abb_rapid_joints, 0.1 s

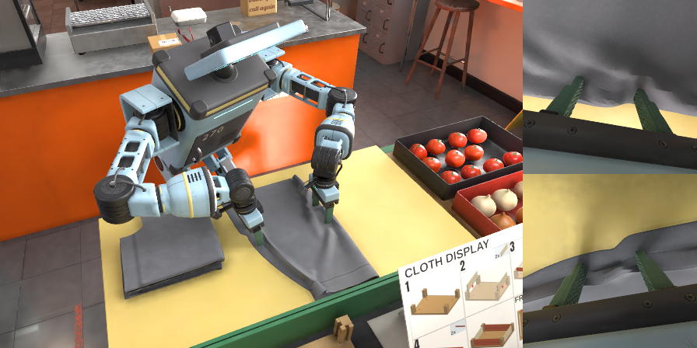R joints 120 52 -93 116 -92 77 -11, 475 -200 816, 4 15 -99, -97 26 0, 71. L joints 118 10 -89 76 85 -90 -48, 563 15 817, 1 1 -100, -92 40 0, 73. Torso joints 323. Base. Camera 1082 -714 1702, -57 52 -64, 69 72 -3
T_ROB_R: MoveAbsJ [119.6,51.8,-92.5,115.9,-92.2,77.5,-10.8], vmax, fine, tool0;
T_ROB_R: g_MoveTo 71.1;
T_ROB_L: MoveAbsJ [118.2,10.1,-88.8,76.1,84.9,-89.8,-47.6], vmax, fine, tool0;
T_ROB_L: g_MoveTo 73.1;
Set_torso [322.6];
Set_base [0.0,0.0,0.0];

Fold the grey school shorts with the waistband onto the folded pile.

T_ROB_R: MoveAbsJ [119.5,51.8,-92.6,116.0,-92.4,77.3,-10.7], vmax, fine, tool0;
T_ROB_R: g_MoveTo 68.1;
T_ROB_L: MoveAbsJ [118.1,10.0,-88.9,75.9,84.8,-89.6,-47.8], vmax, fine, tool0;
T_ROB_L: g_MoveTo 68.1;
